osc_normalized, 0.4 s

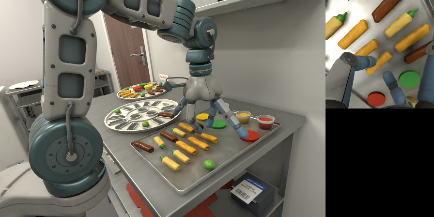R 541 -108 49, 0 0 -100, 99 11 0, 25, tips 0 -22 158, 124 0 139, 0 22 158, -124 0 139. Base. Camera 187 -472 320, 48 80 -37, 82 -56 -14

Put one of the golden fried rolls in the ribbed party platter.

[0.000, -0.027, -0.024, 0.007, 0.001, -0.016, 0.69, 0.000, 0.000, 0.000, 0.000, 0.000, 0.000, 0.000, 0.000, 0.000, 0.000, 0.000, 0.000, 0.000, 0.000, 0.000]
